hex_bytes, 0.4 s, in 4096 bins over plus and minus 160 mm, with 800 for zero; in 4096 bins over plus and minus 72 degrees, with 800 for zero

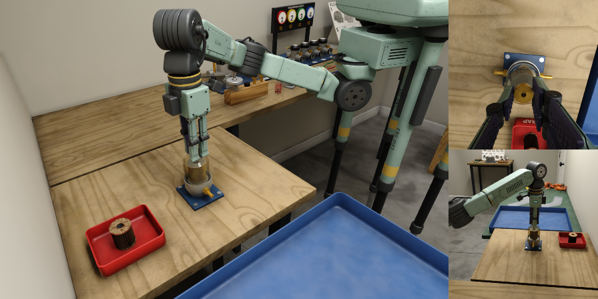R -83 329 523, 0 100 0, 65 0 -76, 25. Base. Camera 463, -2 54 84, 100 5 0

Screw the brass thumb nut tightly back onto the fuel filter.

8007FD7FE8007FBD35E07800800800
